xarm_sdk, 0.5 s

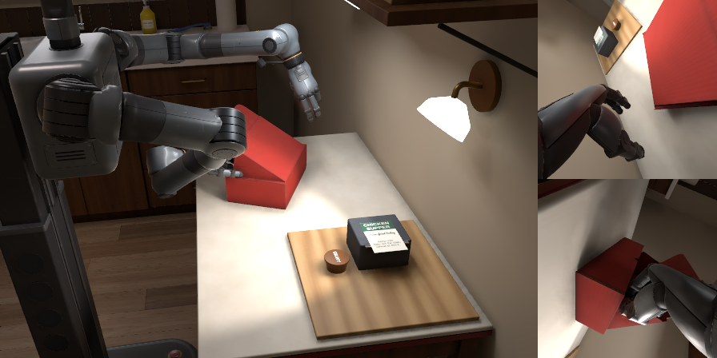R 402 139 98, 90 -33 -30, 34 94 -1, 0, tips 17 38 123, 24 52 125, 6 52 124, -14 43 56. L 639 314 204, 31 36 -88, -21 93 31, 73, tips 17 -2 124, 28 -91 125, 6 -92 124, -13 -40 66. Base. Camera 311 -1103 770, 12 86 -49, 99 -16 -3
right.set_servo_cartesian([402.1, 138.7, 97.8, -178.6, 72.7, 161.4])
right.set_gripper_position(0)
right.move_thumb(17.0, 38.0, 122.9)
right.move_index(23.9, 52.1, 124.6)
right.move_middle(5.6, 52.1, 123.6)
right.move_ring(-13.6, 43.2, 56.3)
left.set_servo_cartesian([639.3, 314.3, 204.2, 160.7, 21.3, -174.2])
left.set_gripper_position(646)
left.move_thumb(16.6, -2.1, 123.8)
left.move_index(27.6, -91.5, 124.9)
left.move_middle(5.6, -91.6, 124.4)
left.move_ring(-13.1, -40.2, 66.5)
base.move(0.0, 0.0, 0.0)

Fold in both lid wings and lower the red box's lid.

right.set_servo_cartesian([402.7, 139.1, 97.1, -178.4, 72.5, 161.7])
right.move_thumb(18.8, 54.0, 116.9)
right.move_index(22.9, 39.4, 118.9)
right.move_middle(5.6, 48.7, 122.1)
right.move_ring(-13.5, 43.3, 56.3)
left.set_servo_cartesian([606.2, 231.5, 183.5, 147.2, 6.8, -157.8])
left.set_gripper_position(836)
left.move_thumb(16.4, 8.6, 122.8)
left.move_index(28.3, -102.2, 124.9)
left.move_middle(5.6, -101.8, 124.5)
left.move_ring(-13.2, -40.5, 66.0)
base.move(0.1, 0.0, 0.0)
